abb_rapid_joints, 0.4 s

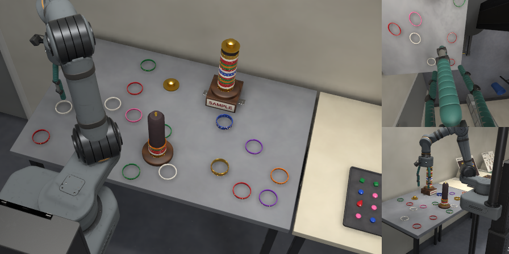R joints 6 -46 8 114 -19 69 70, 440 169 253, 0 0 -100, -76 -65 0, 76. Torso joints 783. Base. Camera -396 -417 1388, 57 15 -81, 29 -96 3
MoveAbsJ [6.2,-45.5,7.8,113.7,-18.7,68.9,69.9], vmax, fine, tool0;
g_MoveTo 76.3;
Set_torso [783.2];
Set_base [0.0,0.0,0.0];

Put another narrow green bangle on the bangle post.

MoveAbsJ [13.8,-48.9,4.6,132.6,-13.1,50.0,69.2], vmax, fine, tool0;
Set_base [0.0,-0.1,0.0];
